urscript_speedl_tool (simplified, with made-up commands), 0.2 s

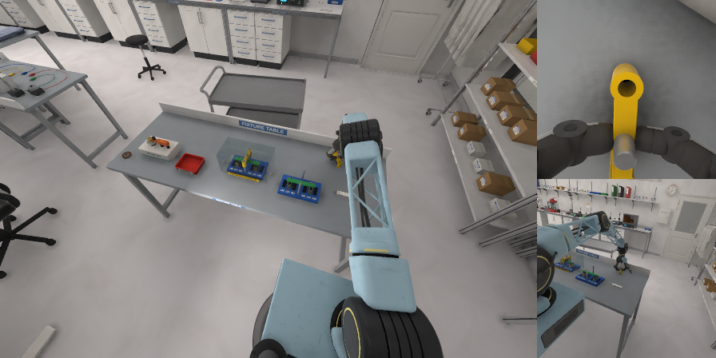R 440 938 846, 4 100 0, 99 -4 12, 12, tips 0 -21 157, 30 116 165, 0 14 159, -30 116 164. Base. Camera 964, 0 81 59, 100 0 0

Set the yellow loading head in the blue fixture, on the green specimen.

speedl(in_tool([-0.002, -0.003, -0.100, 0.00, 0.00, 0.00]), a=5)
rq_move(255)
set_thumb([0.000, 0.008, 0.002])
set_index([0.000, -0.027, 0.019])
set_middle([0.000, -0.007, 0.000])
set_ring([0.000, -0.024, 0.017])
set_base([0.000, 0.000, 0.00])
